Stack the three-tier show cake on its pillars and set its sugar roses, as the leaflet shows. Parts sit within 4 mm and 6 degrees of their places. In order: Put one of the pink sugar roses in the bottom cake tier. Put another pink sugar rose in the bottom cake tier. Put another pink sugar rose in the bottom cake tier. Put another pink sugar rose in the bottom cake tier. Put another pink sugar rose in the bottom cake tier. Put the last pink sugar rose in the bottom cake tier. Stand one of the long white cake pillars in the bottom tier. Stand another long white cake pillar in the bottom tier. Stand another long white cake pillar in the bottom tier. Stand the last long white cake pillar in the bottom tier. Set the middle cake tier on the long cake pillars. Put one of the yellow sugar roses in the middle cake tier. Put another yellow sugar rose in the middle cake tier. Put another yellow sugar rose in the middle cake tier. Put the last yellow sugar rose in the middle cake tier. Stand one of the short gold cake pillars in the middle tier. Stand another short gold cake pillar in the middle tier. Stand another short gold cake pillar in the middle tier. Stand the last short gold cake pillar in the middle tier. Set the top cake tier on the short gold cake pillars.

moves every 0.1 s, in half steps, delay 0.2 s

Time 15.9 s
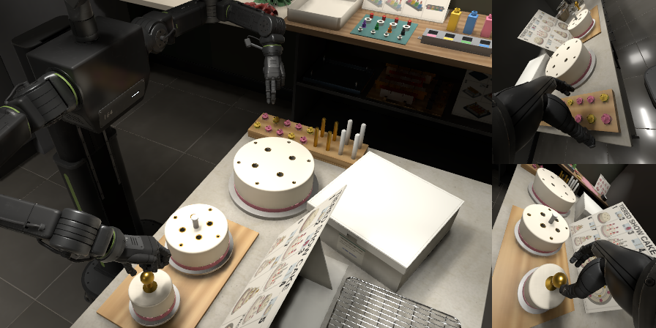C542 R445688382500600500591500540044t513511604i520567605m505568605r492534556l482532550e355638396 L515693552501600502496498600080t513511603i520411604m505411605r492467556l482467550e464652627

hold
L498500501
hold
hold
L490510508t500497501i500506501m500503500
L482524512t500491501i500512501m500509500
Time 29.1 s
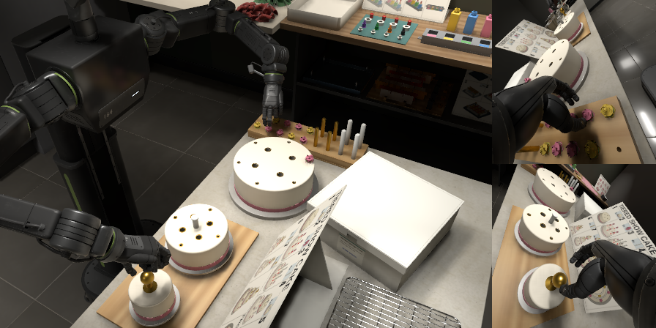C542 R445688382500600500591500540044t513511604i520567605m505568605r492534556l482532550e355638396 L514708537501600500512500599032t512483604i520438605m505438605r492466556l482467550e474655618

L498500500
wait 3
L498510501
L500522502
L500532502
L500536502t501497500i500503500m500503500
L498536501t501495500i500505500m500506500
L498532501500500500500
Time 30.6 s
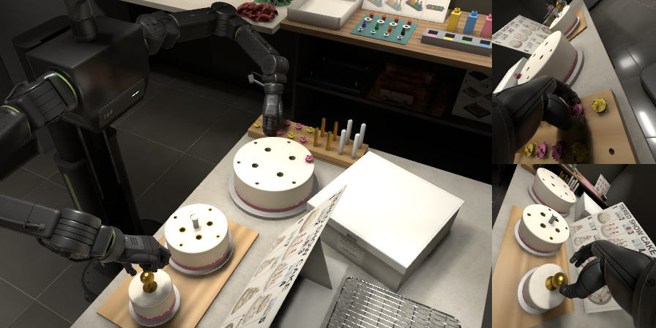C542 R445688382500600500591500541044t513511604i520567605m505568605r492534556l482532550e355638396 L514717536500600500512500599022t513480605i520445605m505445606r492466556l482467550e475658617

Lt501483496i499504498m500507497r500500497l500500498
Lt502480494i499507498m500509497
Li499508498
L500488502t501483495r500500498l501500498
L498468501r500500498
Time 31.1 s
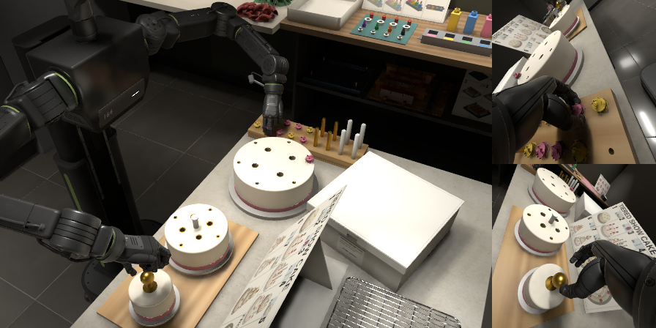C542 R445688382500600500591500540044t513511604i520567605m505568605r492534556l482532550e355638396 L514717537500600500512500599019t513477604i520446605m506446605r492466553l482467548e475658617

L499446496m499510496r500500498l501500498
L501428488
L504416466r500500498l500500498e521488481
L510412435e542494455
L516418405
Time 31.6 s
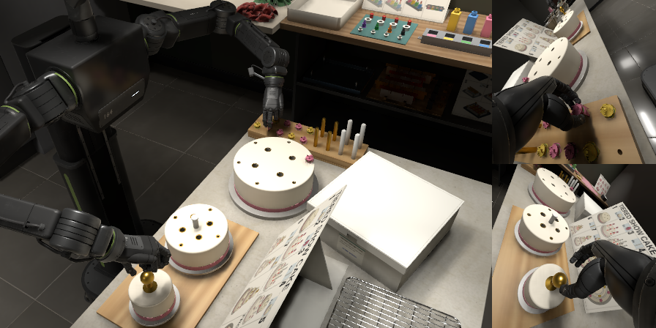C542 R445688382500600500591500540044t513511604i520567605m505568605r492534556l482532550e355638396 L514708535500600500511500599018t513478604i520446605m505446605r492466551l483467546e475656617

L519428383r500499498l500499499
L522440373
L521448367
L522456365
L520462363r499499499l500499499
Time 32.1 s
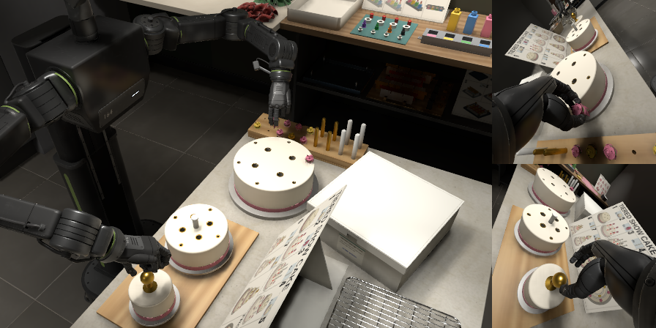C542 R445688381499600500591501540044t513511604i520567605m505568605r492534556l482532550e356638396 L518693514500600500512500599018t513478604i520446605m505446605r492466548l482466544e486657604

L523470361
L523476361499498498500e533486362
L523482361e524480357
L523488361
L521500367
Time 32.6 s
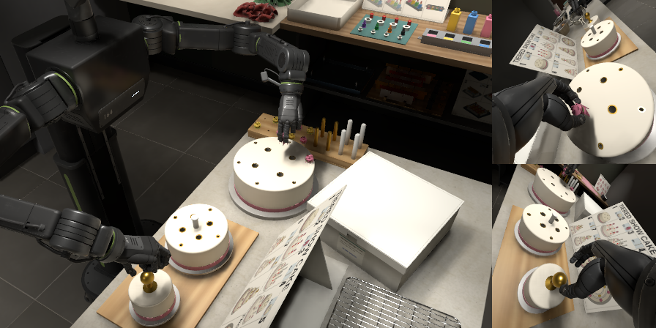C542 R445688381500600500591501540044t513511604i520567605m505568605r492534556l482532550e355638396 L523686485499600500511500599018t513478604i520446605m505446605r491465547l482465543e496657576

L521516377
L516532405
L510544445
L503542478499498498500
L500528498
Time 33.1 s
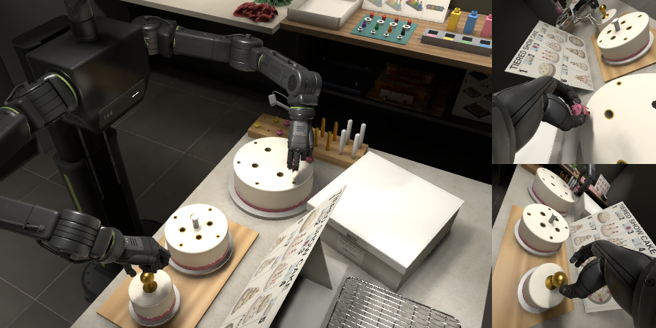C542 R445688381500600500591500540044t513511604i520567605m505568605r492534556l482532550e355639396 L527688459499600500511500599018t513478604i520446605m505446605r491465547l482465543e496654547

hold
hold
L500500502
hold
hold
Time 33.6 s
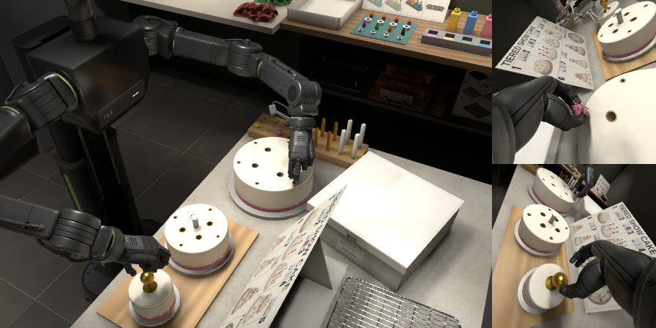C542 R445688381500600500591500540044t513511604i520567605m505568605r492534556l482532550e355639396 L528693457500600500510500599018t513478604i520446605m505446605r491465547l482465543e495656544

hold
hold
L499498506
hold
hold
Li498509497m500509496r500499499
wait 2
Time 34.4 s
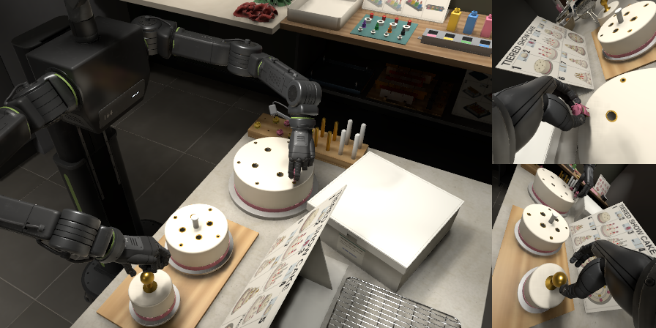C542 R445688381500600500591500540044t513511604i520567605m505568605r492534556l482532550e355639396 L528693457500600500510500599018t513478604i520446605m505446605r491465547l482465543e495656544

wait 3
L499502504
L499506504
L499510504
L499512504
L499512504
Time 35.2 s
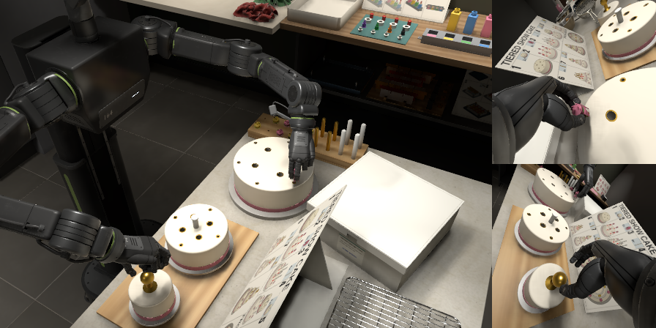C542 R445688381500600500591500540044t513511604i520567605m505568605r492534556l482532550e355639396 L528693457500600500510500599019t513478604i520447605m506446605r491464547l482465543e495657544

L499514504
L500512502
L500512502
L499514504
L499514504
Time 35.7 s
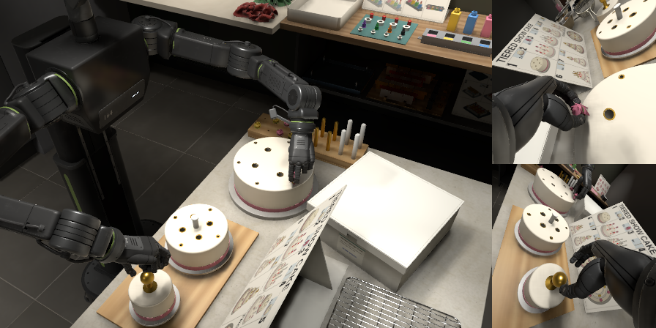C542 R445688381500600500591500540044t513511604i520567605m505568605r492534556l482532550e355639396 L528696457500600500510500599018t513478604i520447605m506446605r491464547l482465543e495658544

L499512504
L499512504
L497510503t501491498i499504499m500504499
Lt500501500i500501500m500501500
Li500499500m500499500
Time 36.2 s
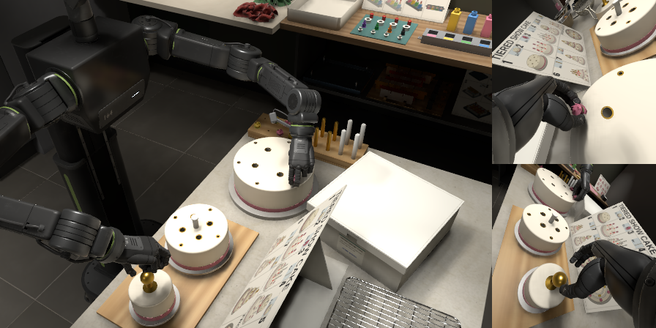C542 R445688381500600500591500540044t513511604i520567605m505568605r492534556l482532550e355639396 L528699457500600500510500599018t513478604i520447605m506446605r491464547l482465543e495660544

L499500504t500501500i500498500m500498500
Lt500501500i500498500m500497500
Lt500502500i500497500m500497500
Lt500505500i500493500m500493500r500501503l500501503
Lt499506500i500493500m500493500
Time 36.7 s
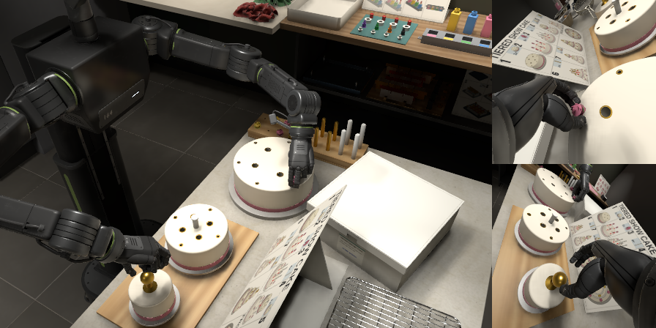C542 R445688381500600500591500540044t513511604i520567605m505568605r492534556l482532550e355639396 L528700457500600500510500599023t513480604i520444605m506444605r491464547l482465543e494660544

Li500493500m500496500r500502506l500502505
Lt499504500i500495500r500501503
Lm500501500l500500502
Li500500501r500500502l501500501
Lt500501500i500503500r500501502l501500501
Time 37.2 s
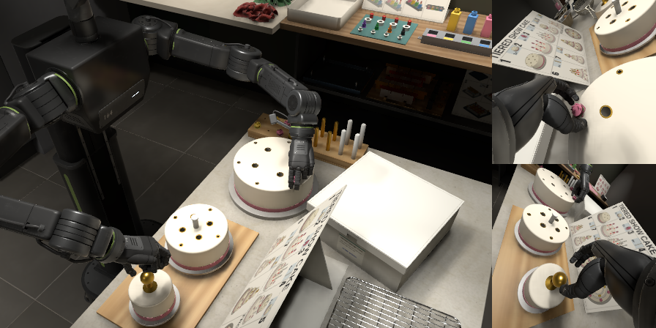C542 R445688381500600500591500541044t513511604i520567605m505568605r492534556l482532550e355639396 L528700457500600500510500599036t512485604i520436605m506437605r492466552l482467548e494660544

Lr500500502
Lt500500501r500500502l500500501
Lt500499501i500501500l500500501
Lt500495500i500502500m500503500
Lt501491499i500504500m499504499r500500499l500500499
L499496504t500497500i500501500m500499500r500500501l500500501
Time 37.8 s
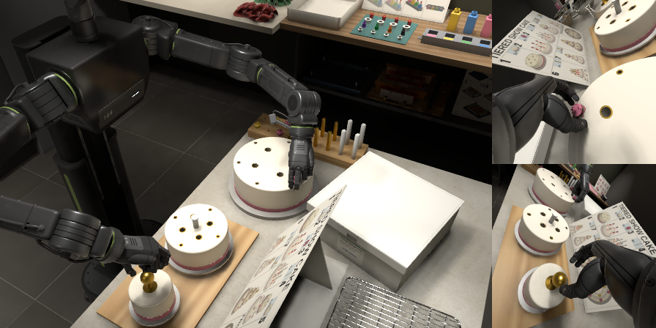C542 R445688381500600500591500540044t513511604i520567605m505568605r492534556l482532550e355639396 L528700457500600500510500599035t512485605i520438605m506438605r492466555l482467550e494660544

L497480503i500499500m500498500
L499460506t500503500r500500501l500500501
L496446524
L495444550e515474547
L492456587
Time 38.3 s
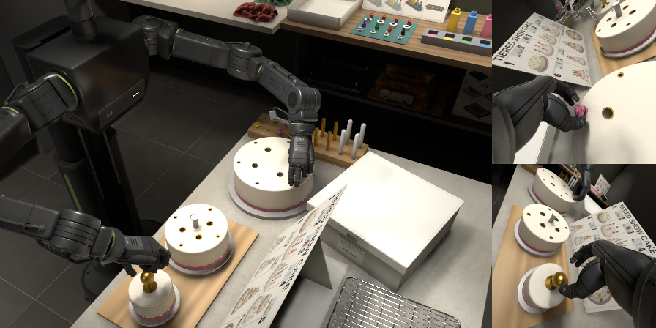C542 R445688381500600500591500541044t513511604i520567605m505568605r492534556l482532550e355639396 L528696457500600500510500599031t513482605i520439605m505439605r492466556l482467550e495659544

L491472617
L490488638500502502500
L488498645
L487508647
L487516647
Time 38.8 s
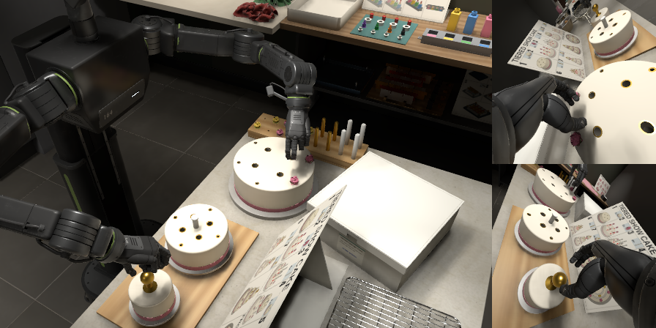C542 R445688381500600500591500541044t513511604i520567605m505568605r492534556l482532550e355638396 L527689477501600499511500599032t513483604i520438605m505439605r492466556l482467550e498657563

L488522645e467502624
L488526645
L488534644
L487542641501502502500
L490552629
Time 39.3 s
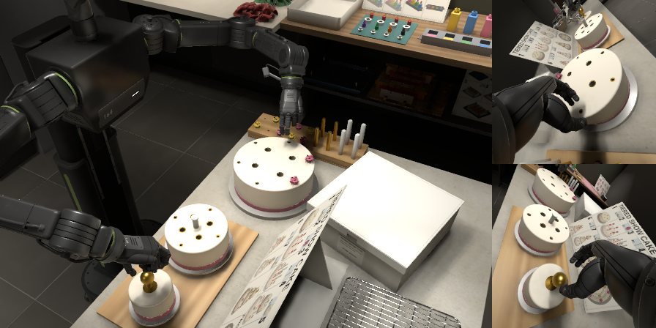C542 R445688381500600500591500541044t513511604i520567605m505568605r492534556l482532550e355638396 L525693507501600499511501599032t513483604i520438605m505439605r492466556l482467550e492658591

L490560613
L492564579
L495558544
L498540518
hold
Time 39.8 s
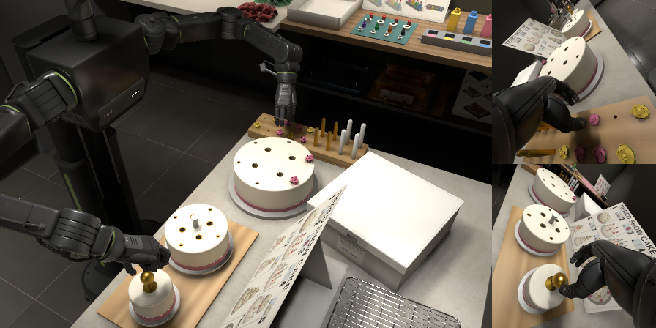C542 R445688382500600500591500541044t513511604i520567605m505568605r492534556l482532550e355638396 L523704530500600499512501599032t513483604i520438605m505439605r492466556l482467550e481658610

hold
hold
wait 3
L499500498
hold
hold
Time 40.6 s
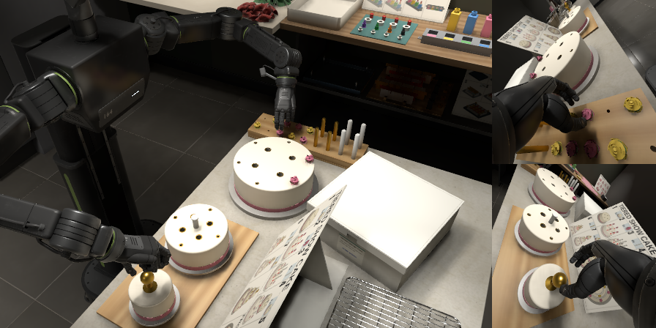C542 R445688382500600500591500540044t513511604i520567605m505568605r492534556l482532550e355638396 L523708532500600500512500599032t513483604i520438605m505439605r492466556l482467550e480659611

hold
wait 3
L499510504
L499522504
L499532504
L498534501t500497500i500503500m500503500
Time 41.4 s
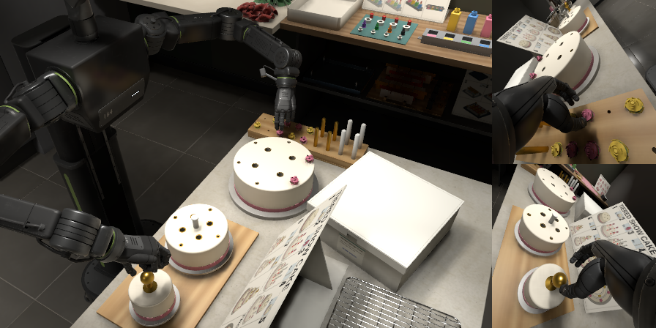C542 R445688382500600500591500540044t513511604i520567605m505568605r492534556l482532550e355638396 L523709531500600500512500599032t513483604i520438605m505439605r492466556l482467550e480660610

L498534501t500495500i500505500m500505500
L498530501t500495500i500505500m500505500
L498520501t500496500i500505500m500505500
L498510501t500501500i500505500m500505500
Li500503500m500499500
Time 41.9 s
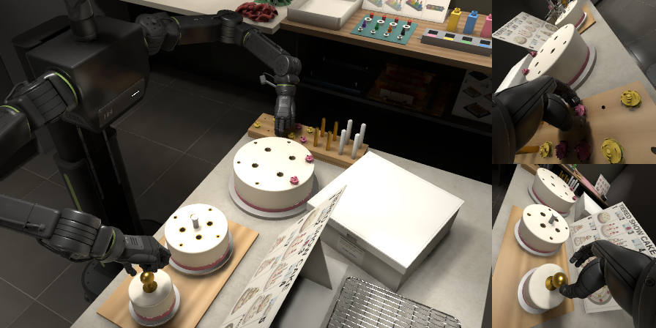C542 R445688382500600500591500540044t513511604i520567605m505568605r492534556l482532550e355638396 L523716532500600500512500599024t513479604i520443605m505443605r492466556l482467550e480662610

Lt500493498i500502499m500502499r500500499l501500499
L500500502t501484496i499504498m500504498r500500497l501500498
Lm500506498
Lt501488498i499505499l501500498
Li499506499m499507498r500500498l501500498
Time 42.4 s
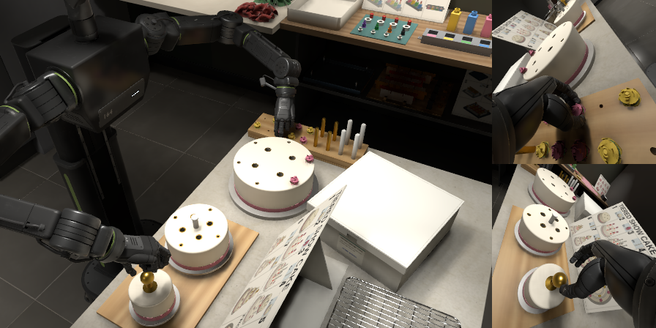C542 R445688382500600500591500540044t513511604i520567605m505568605r492534556l482532550e355638396 L523717532500600500512500599020t513478604i520445605m505444605r492466555l482467550e480662610

L498488501t501489497r500500498
L498468501t501488496r500500498l500500498
L499446498t501487496i499506498r500500498l500500498
L496428491m500507497r500500498e506476500
L491416471i499507498r500500498l500500498e516478487
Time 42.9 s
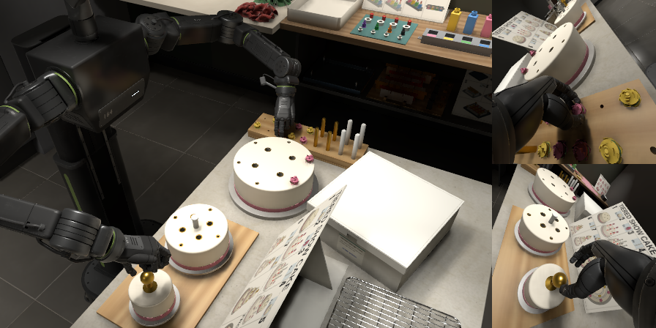C542 R445688382500600500591500540044t513511604i520567605m505568605r492534556l482532550e355638396 L523716532500600500512500599019t513477604i520445605m505445605r492467552l483467547e480662610

L482410442t501487496r500499498e526482471
L475410413t501486496l500499499e537488452
L469418393r500499499l500499499
L468428383m500507497r500499499
L466438376t501485496l500499499
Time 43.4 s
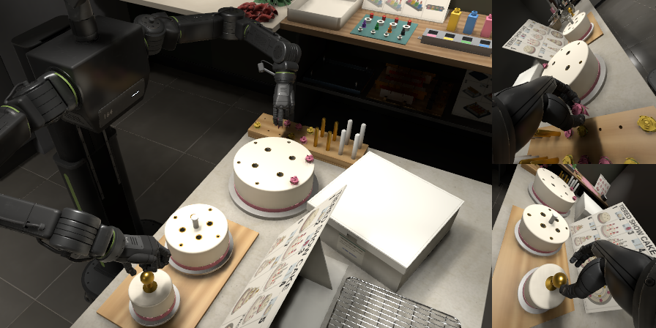C542 R445688382500600500591501540044t513511604i520567605m505568605r492534556l482532550e355638396 L521699523500600500512500599019t513477604i520445605m505445605r492466549l482467544e484658607

L464446373i499508498m500508497
L463454371498498500500t501484495r499499499
L463462369e537490388
L462470366e531482384
L462478365e523486376
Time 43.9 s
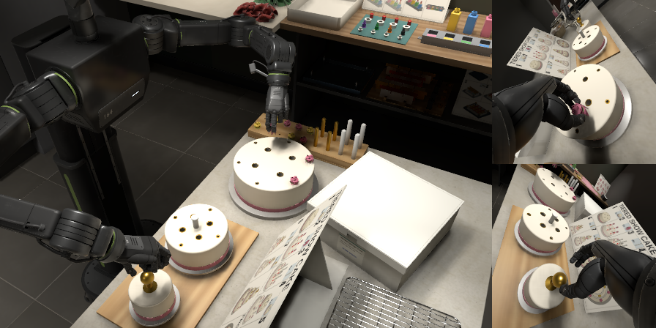C542 R445688381500600500591501540044t513511604i520567605m505568605r492534556l482532550e355638396 L514686497500600501512499599019t513477604i520445605m505445605r492465548l482465543e493657588

L462488365e514492373
L465508371e504502377
L467532386e496512392
L474550415e493518422
L484560450
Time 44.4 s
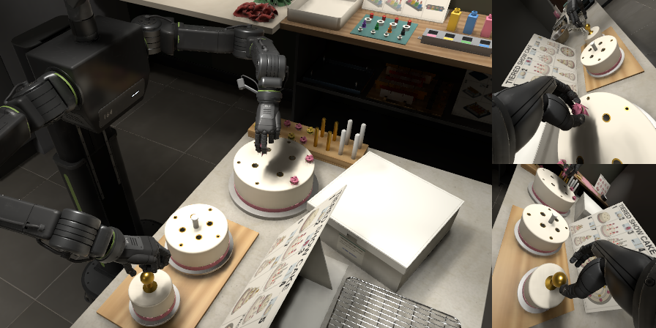C542 R445688381500600500591500540044t513511604i520567605m505568605r492534556l482532550e355638396 L506682468500600501511499599019t513477604i520445605m505445605r491464547l482465543e498654562

L492552482
L499534498
hold
hold
hold
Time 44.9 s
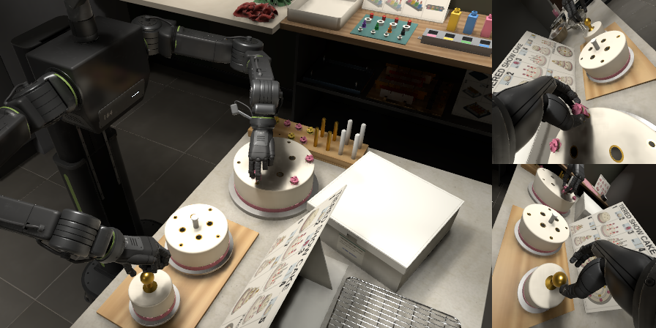C542 R445688381500600500591500541044t513511604i520567605m505568605r492534556l482532550e355638396 L503692457500600500511500599019t513477604i520445605m505445605r491464547l482465543e497658553

hold
hold
hold
L500498506
hold
Lt500484495
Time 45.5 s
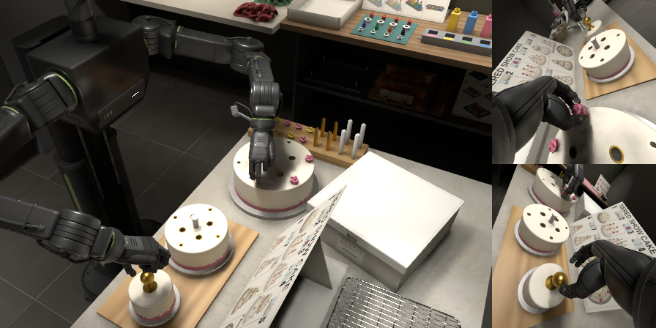C542 R445688381500600500591500540044t513511604i520567605m505568605r492534556l482532550e355638396 L503693457500600500511500599019t513477604i520445605m505445605r491464547l482465543e496659553

hold
hold
hold
hold
hold
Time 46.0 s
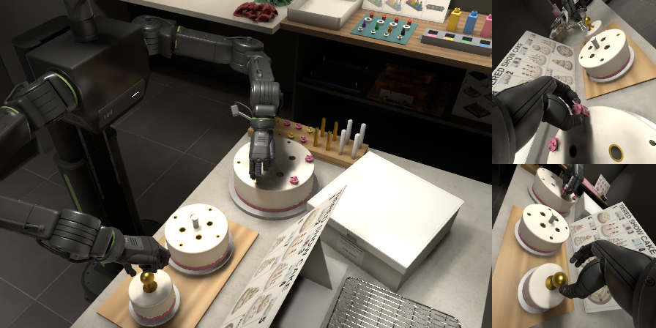C542 R445688381500600500591500540044t513511604i520567605m505568605r492534556l482532550e355638396 L503693457500600500511500599019t512477604i520445605m505445605r491464547l482465543e497659553

L499502504
L499506504
L499510504
L499512504
L499512504
L499512504
L499512504
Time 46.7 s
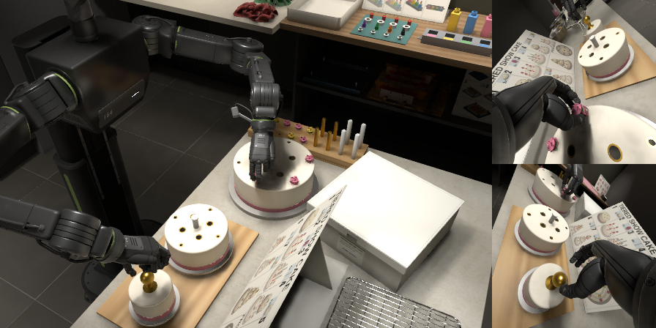C542 R445688381500600500591500540044t513511604i520567605m505568605r492534556l482532550e355638396 L503694457500600500511500599019t512477604i520445605m505445605r491464547l482465543e496660553

L499512504
L499514504
L499514504
L499514504
L499514504
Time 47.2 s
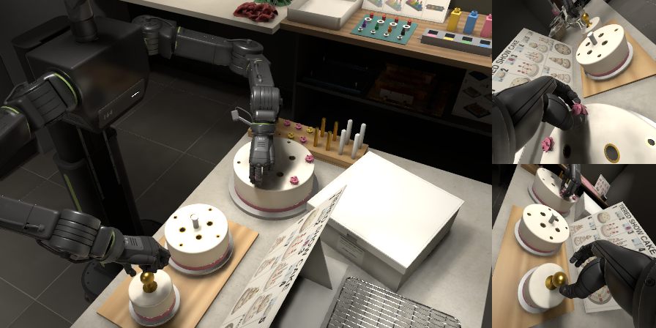C542 R445688381500600500591500540044t513511604i520567605m505568605r492534556l482532550e355638396 L503697457500600500511500599019t512476604i520445605m505445605r491464547l482465543e496661553

L499510504t500492498i499504499m500504498
Lt500501500i500501500m500501500
Li500499500m500499500
Lt500501500i500498500m500498500
Lt500502500i500498500m500498500
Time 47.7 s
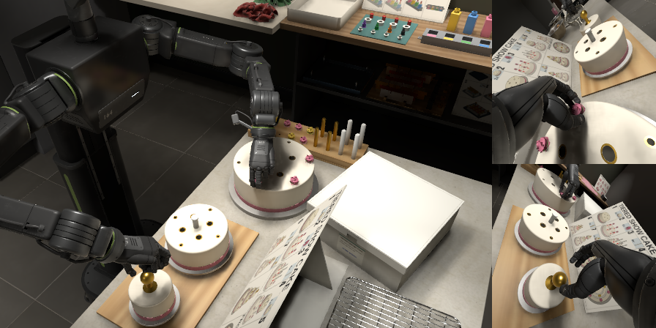C542 R445688381500600500591500540044t513511604i520567605m505568605r492534556l482532550e355638396 L503700457500600500511500599020t512477604i520445605m505444605r491464547l482465543e496662554

Lt500503500i500497500m500497500
Lt500504500i500495500m500496500r500500502l500500502
Li500496500r500501503l500501503
Lr501502504l500502505
Lr500501505
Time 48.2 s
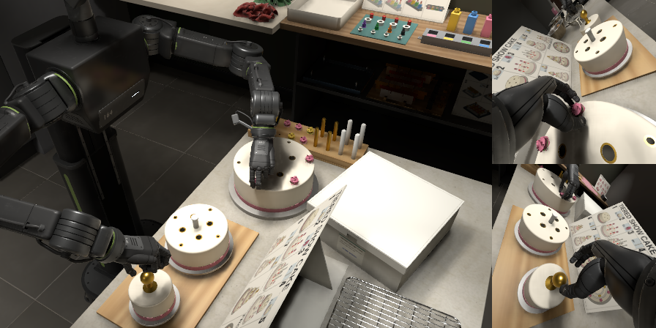C542 R445688381500600500591500541044t513511604i520567605m505568605r492534556l482532550e355638396 L503700457500600500511500599029t512481604i520440606m505440605r491465548l482465544e496662554

Lr500500503l500500502
Lm501500500r500499503l501500501
Lr500500502l501500501
hold
Ll500500501
Lr500500501l500500501
hold
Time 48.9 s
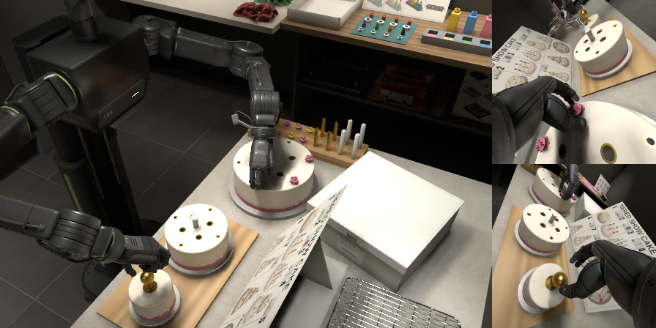C542 R445688381500600500591500540044t513511604i520567605m505568605r492534556l482532550e355638396 L503700457500600500511500599031t512483604i520438606m506439605r492466555l482467550e496662554

hold
L500480502
L499462504
L504448517
L509448537
L519456571
L528468600
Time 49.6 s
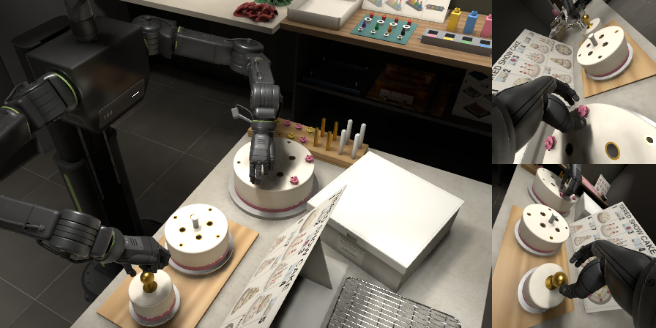C542 R445688381500600500591500541044t513511604i520567605m505568605r492534556l482532550e355638396 L504694458500600500511500599031t512483604i520438606m506439605r492466555l482467550e496660554

L535482622e499492601
L537492631e493492610
L539500632502500500500
L537504631
L537510631
